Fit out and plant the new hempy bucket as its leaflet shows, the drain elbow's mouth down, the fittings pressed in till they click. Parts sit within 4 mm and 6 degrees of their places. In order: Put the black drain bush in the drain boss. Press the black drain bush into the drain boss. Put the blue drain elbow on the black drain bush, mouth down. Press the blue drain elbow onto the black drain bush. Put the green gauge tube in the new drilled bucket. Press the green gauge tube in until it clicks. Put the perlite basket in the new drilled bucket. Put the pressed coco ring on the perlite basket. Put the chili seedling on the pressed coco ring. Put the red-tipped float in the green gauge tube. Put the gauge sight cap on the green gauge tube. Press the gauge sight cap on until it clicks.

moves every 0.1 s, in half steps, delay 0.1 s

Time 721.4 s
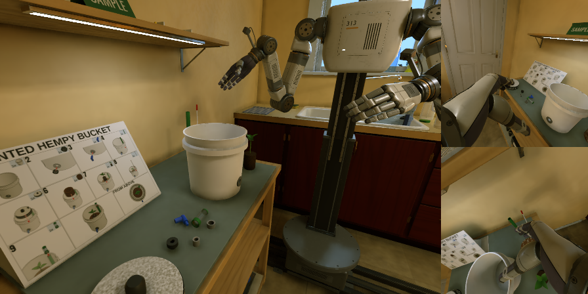C520 R510511496451558435445537575096t515488623i521606624m504606625r487607622l472604602e583541541 L588527392430562537562527574096t515512623i521394624m504394625r487393622l472396602e701528437

hold
Lm500502500
Li498500500m500519499r500511501l500502501
Li496500500m500544485r500542494l502524507
Li495500500m502555462r502564467l506554496
Lm502542456r503552448l507562468
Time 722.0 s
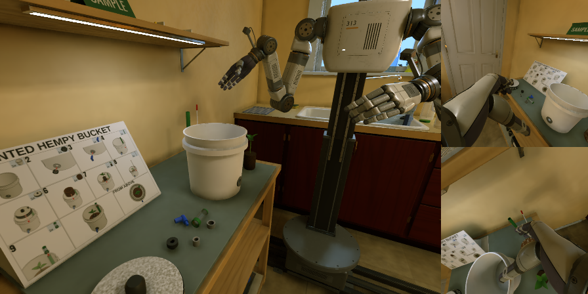C520 R510511496451558435445537575096t515488623i521606624m504606625r487607622l472604602e583541541 L588527392430562537562527574081t515512623i517394624m504438610r488436614l474422609e701528437

Li498500500m502519468l504538454
Ll502512462
Lm500501494l500500484
Lm500500495r500499495l501500494
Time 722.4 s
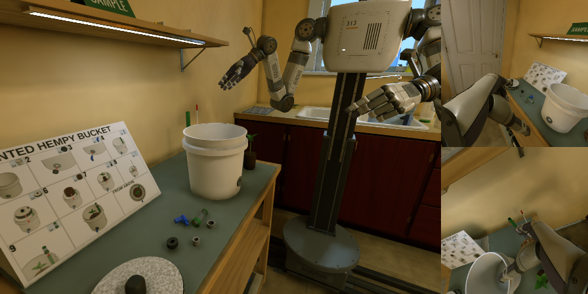C520 R510511496451558435445537575096t515488623i521606624m504606625r487607622l472604602e583541541 L588527392430562537562527574072t515512623i516395624m506457578r490461571l479461562e701528437

Rm500498500
Ri498500500m500481499r500489501l500498501
Ri496500500m500456485r500458494l502476507
Ri495500500m502444462r502436467l506446496
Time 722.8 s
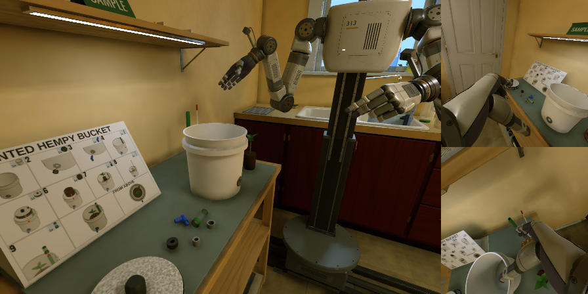C520 R510511496451558435445537575092t515488623i519606624m504585623r487591622l472598605e583541541 L588527392430562537562527574072t515512623i516395624m506457574r490460567l479461559e701528437

Rm502458456r503448447l507438468
Ri498500500m502482468r502476456l504462454
Rm501496486l501488464
Rm500499494l500500483
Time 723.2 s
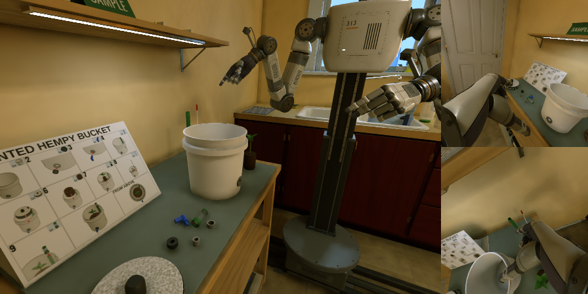C520 R510511496451558435445537575071t515488623i516604624m506544580r490540572l478538570e583541541 L588527392430562537562527574072t515512623i516395624m506457574r490460567l479461559e701528437

Rm500500496r500501495l501500494 Lt500499500i500501500
R502500496500498500500m500500497 L504498498498500500500t500488501i500511501
R507502489500494502500r500500498 L512492495494502498500t500488501i500512501
R519504469500484504500r500500499e505500518 L529482486487504493500t500485501i500515501
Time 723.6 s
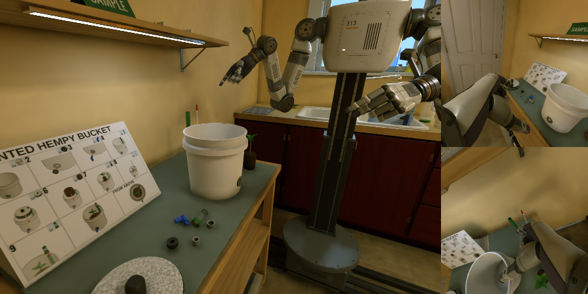C520 R510511495452558435444537574072t515488623i516605624m506544575r490540567l479539560e583541541 L588527392430562536562527573062t515506624i516402625m506457574r490460567l479461559e702528437

R530508448502474506500e506500525 L550468478477506486500t500487500i500514500
R542510429501466508500e499498532 L569454469469508481500t500494500i500503500
R551514414501458508500e502498528 L583442467462510479500t500482499i500517499m500500499r500500498l500500499
R556514408501456510500e504498520 L591440469460512477500t500495500i500504500m500500501r500500499l500500501
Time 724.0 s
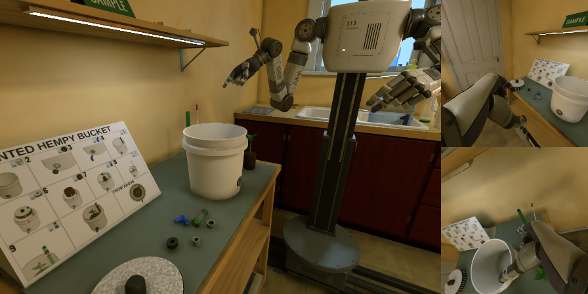C520 R519513481465557426427533559072t515488623i516605624m506544575r490540567l479539560e584541547 L602518386441577525570534563039t515490624i516416625m506457574r490460566l479461559e712522429

R556514406501454512500e507500511 L594436474458514473500t501481498i501521498m500500499r500500498l500500499
R558514406499456512500e504500504 L594436480460514473500t500503500i500496500m500500501r500500501l500500501
R558514408499456512500e511504491 L592436483460514473500
R562514407499456512500e511504487 L593436488460514471500i499490501
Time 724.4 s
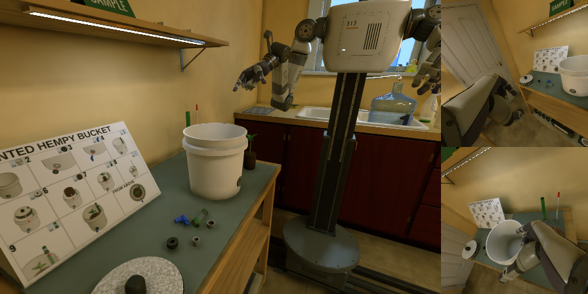C520 R529516464482555419411527537072t515488623i516605624m506544575r490540567l479539560e584541548 L619508381456589507580536548025t516481624i516426625m506457574r490460566l479461559e722513423

R564514409499456514500e503500490 L595436492460514469500
R567516411499458514500e494498496 L597436496460514469500
R567516417499458514500e488498495 L593438498460512469500
R573518418499454516500e482496495 L592440501460512469500
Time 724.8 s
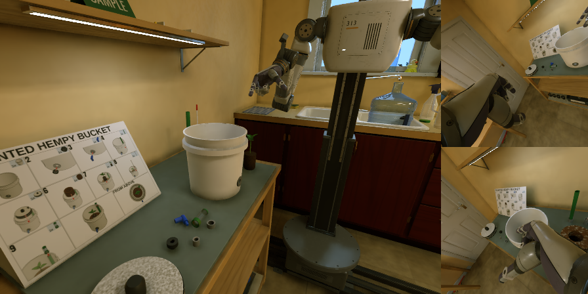C520 R546519443505554416401516505072t515488623i516605624m506544575r490540567l479539560e585541545 L642493378478596480592527528034t515487624i515419626m506457574r490460566l479461560e739497419

R574520424499454516500e478496496 L586446503462510471500
R578524428499452516500e472494494 L576452504468508473500
R580526430501450516500e465492491 L562460503474504478500
R579528436501450516500e459488487 L542476503483502485500
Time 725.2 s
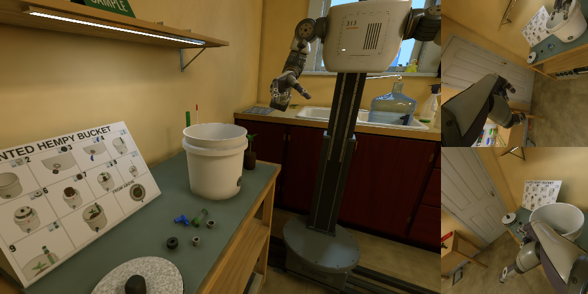C520 R563524428526556422404505471072t515488623i516605624m506544575r490540566l479539560e579540544 L659483378494591458597515518034t515487624i515419626m506457574r490460566l479461560e750486421

R575530442503452514500 L524486502491502491500
R566530453503456512500 L510494499496502496500
R553524464503464510500
R536516477503474508500 L500500500
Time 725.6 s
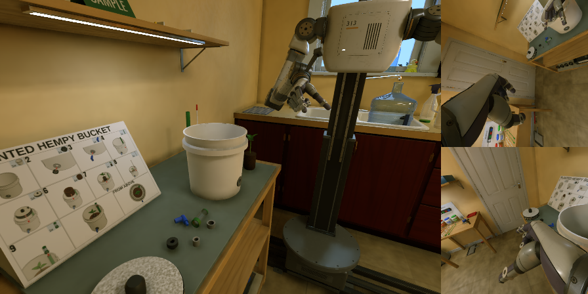C520 R577530418543561434417497444072t515488623i516605624m506544575r490540566l479539560e572537539 L662481378498589454598511516034t515487624i515419626m506457574r490460566l479461560e753484422

R521510486502484504500
R508504495
R504502498500498500500
hold
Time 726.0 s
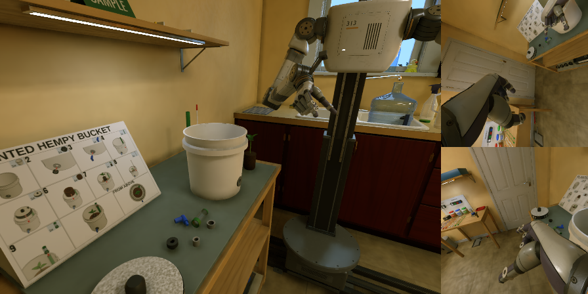C520 R580532416547562437422496438072t515488623i516605624m506544575r490540566l479539560e570537538 L662481378497589454598511516034t515487624i515419626m506457574r490460566l479461560e753484421

hold
hold
B500498495
B500493481
B500486463
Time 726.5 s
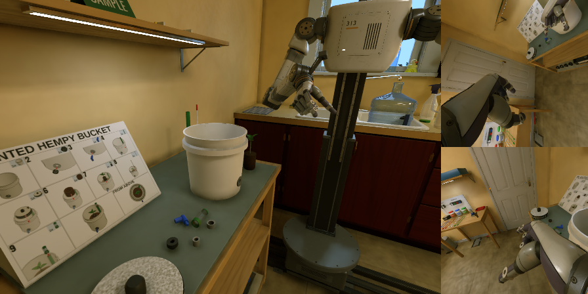C520 R578531418545563437421496439072t515488623i516605624m506544575r490540566l479539560e569537540 L659481378496589455598511514034t515487624i515419626m506457574r490460566l479461560e749484420

B500479448
B501475438
B503475436
B504477439
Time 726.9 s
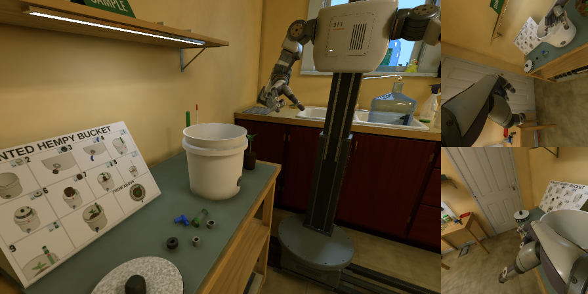C520 R550532439534562430411496454072t515488623i516605624m506544575r490540566l479539560e564537560 L623481386489589456599511497034t515487624i515419626m506457574r490460566l479461560e721484411

B504481450
B503487465
B501494484
B501497489
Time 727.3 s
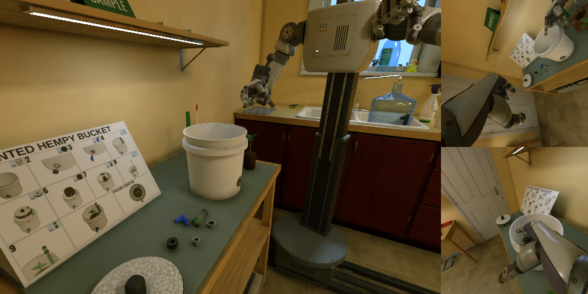C520 R535532454526562426407497464072t515488623i516605624m506544575r490540566l479539560e562537573 L602481393484589457598511486034t515487624i515419626m506457575r490460566l479461560e702484407

B503493478
B505485460
B507479446
B509476437
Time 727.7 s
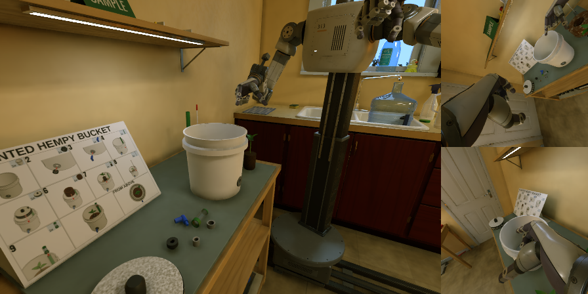C520 R524531467518563424404496474072t515488623i516605624m506544575r490540566l479539560e561537584 L584481399479589460596512476034t515487624i515419626m506457575r490460566l479461560e683484404

B510477436
B510480442
B508485455
L513500491500500502500 B505491473
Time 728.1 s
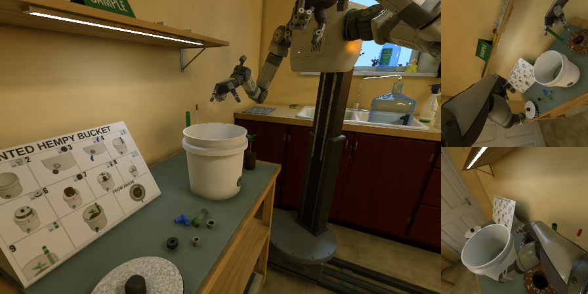C520 R503532495505562422400497491072t515488623i516605624m506544575r490540566l479539560e562537602 L551481418473589463591510460034t515487624i515419626m506457575r490460566l479461560e651484404

B503496488
R504498496 B503496487
B506492472
B510486453
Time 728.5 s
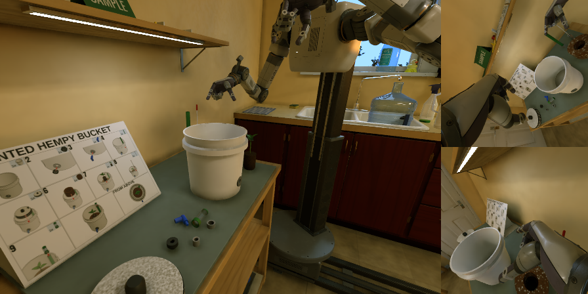C520 R500531502500563422400496497072t515488623i516605624m506544575r490540566l479539560e563537607 L543481422470589465588512455034t515487624i515419626m506457575r490460566l479461560e640484404

B513482441
B516480435
B516481436
B515485445
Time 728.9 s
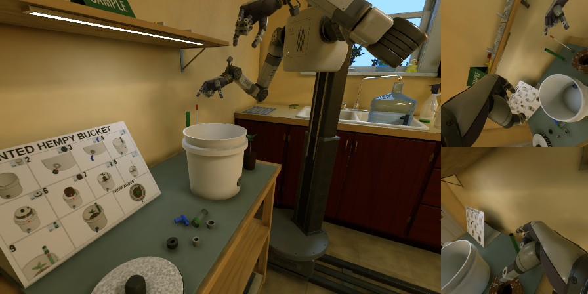C520 R484532533486562423401497515072t515488623i516605624m506544575r490540566l479539560e566537623 L512481447465589471579511439034t515487624i515419626m506457575r490460566l479461560e606484410

B512490459
B506494476
hold
hold
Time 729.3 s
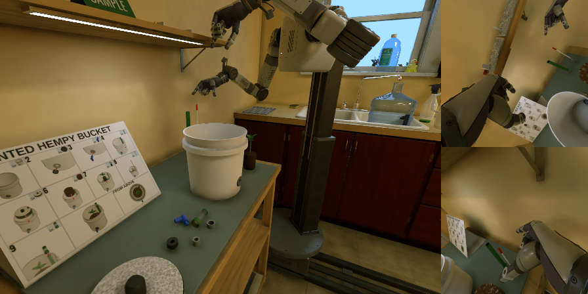C520 R479532546480562424403497523072t515488623i516605624m506544575r490540566l479539560e569537629 L500481458463589473573511433034t515487624i515419626m506457575r490460566l479461560e590484413

hold
hold
hold
hold
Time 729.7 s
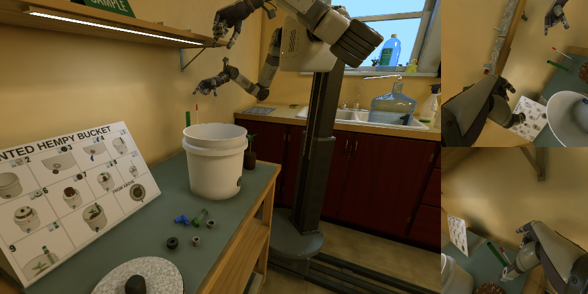C520 R480531545480562425403496523072t515488623i516605624m506544575r490540566l479539560e569537629 L501481457462589474573511433034t515487624i515419626m506457575r490460566l479461560e591484413

hold
hold
hold
hold
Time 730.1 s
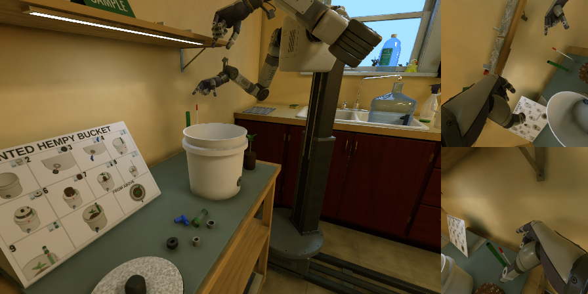C520 R480531545480562424403496523072t515488623i516605624m506544575r490540566l479539560e569537629 L501481457462589474573511433034t515487624i515419626m506457575r490460566l479461560e591484413

hold
R498504500 L498504500
R500512500e500512500 L500512500e500512500
R502524500e500526500 L500524500e500524500
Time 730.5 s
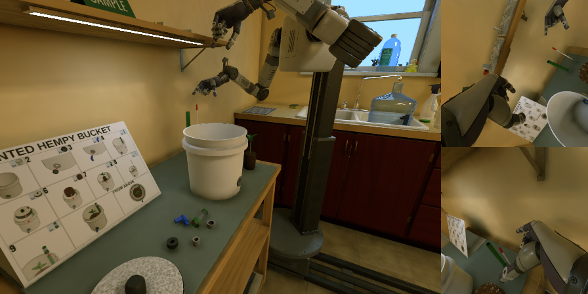C520 R480532545480562424403496523072t515488623i516605624m506544575r490540566l479539560e569537629 L501482457462589474573511433034t515487624i515419626m506457575r490460566l479461560e591485413

R502534500e500536500 L502534500e498536500
R498542500e500540500 L500542500e500542500
R498550500e502544500 L498550500e504544500
R500556500e506546500 L498556500e506546498
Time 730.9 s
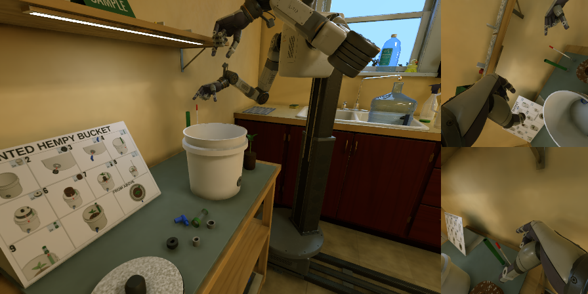C520 R480541545480562424403496523072t515488623i516605624m506544575r490540566l479539560e569545629 L501490457462589474573511433034t515487624i515419626m506457575r490460566l479461560e592493413

R500548500e504544500 L500550500e504546500
R500542500e500542500 L502542500e500544500
R500542500e500542500 L502540500e500542500
R500542500e500542500 L500540500e498542500
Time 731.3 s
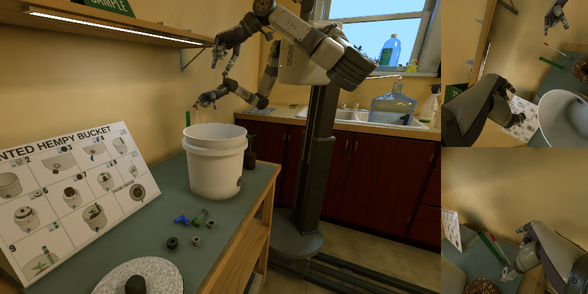C520 R480550545480562424403496523072t515488623i516605624m506544575r490540566l479539560e570552629 L501499457462589474573511433034t515487624i515419626m506457575r490460566l479461560e592500413

R500542500e500542500 L500542500e500542500
R500540500e500542500 L500542500e500542500
R500540500e500542500 L500540500e500540500
R500542500e500542500 L500542498e500540500
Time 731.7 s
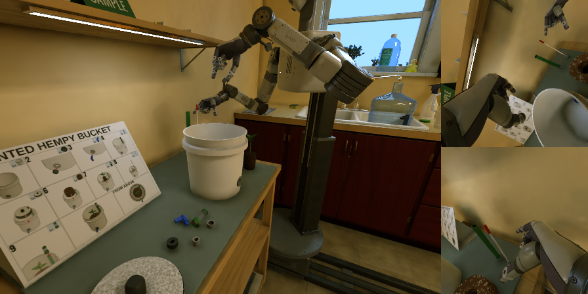C520 R480560545480562424403496523072t515488623i516605624m506544575r490540566l479539560e570563629 L501509457462589474573511433034t515487624i515419626m506457575r490460566l479461560e592511413

R500542500e500542500 L500542498e500542500
R500540500e500542500 L500542500e498542500
R500542500e500542500 L500542500e498542500
R500540500e500542500 L500540500e498542500
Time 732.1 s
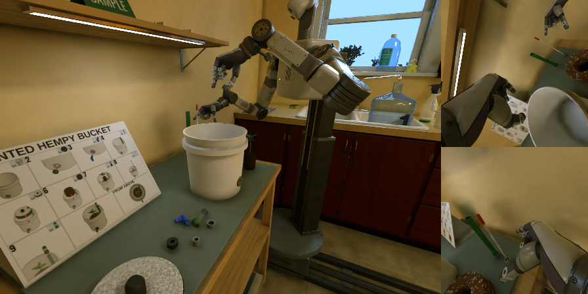C520 R480568545480562424403496523072t515488623i516605624m506544575r490540566l479539560e570572629 L501517457462589474573511433034t515487624i515419626m506457575r490460566l479461560e592520413

R500544500e500544500 L500542500e500542500
R500542500e500544500 L500542500e498542500
R500546500e500544500 L500546500e500544500
R500542500e500544500 L500542500e498544500
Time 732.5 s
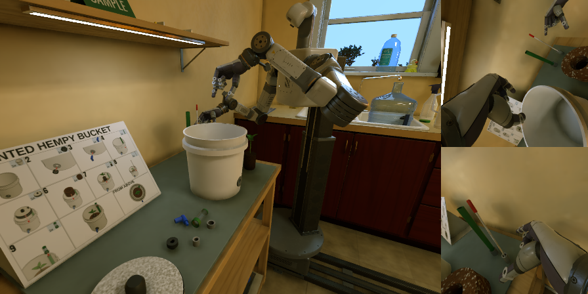C520 R480577545480562424403496523072t515488623i516605624m506544575r490540566l479539560e570581629 L501526457462589474573511433034t515487624i515419626m506457575r490460566l479461560e592528413

R500544500e500544500 L500544500e500544500
R500542500e500544500 L500544500e500544500
R500542500e500542500 L500542500e500542500
R500540500e498542500 L500540500e498542500
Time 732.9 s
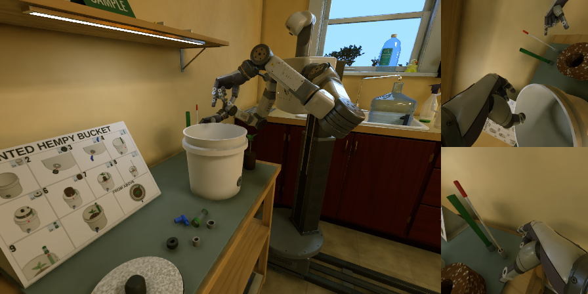C520 R480586545480562424403496523072t515488623i516605624m506544575r490540566l479539560e570590629 L501535457462589474573511433034t515487624i515419626m506457575r490460566l479461560e592537413

R500534500e496542502 L500534500e494540500
R500526500e494536502 L500526500e492534501
R500514500e496520500 L500514500
hold
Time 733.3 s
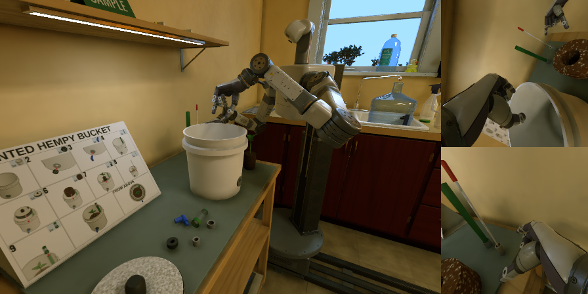C520 R480592545480562424403496523072t515488623i516605624m506544575r490540566l479539560e569597629 L501541457463589474573511433034t515487624i515419626m506457575r490460566l479461560e591544413

hold
hold
hold
L490500501498500502500
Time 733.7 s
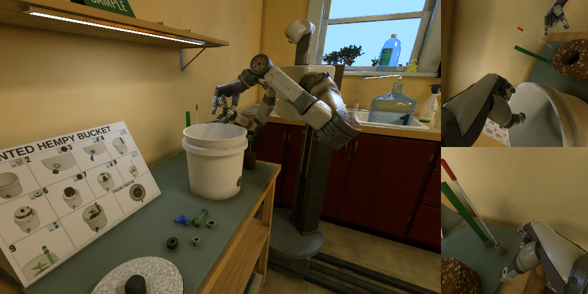C520 R480591545480562424403496523072t515488623i516605624m506544575r490540566l479539560e569597629 L501541457462589474573511433034t515487624i515419626m506457575r490460566l479461560e591544413

L476498504494498503500
L451498506487496507500
L429502510479494510500
L415508511471490514500
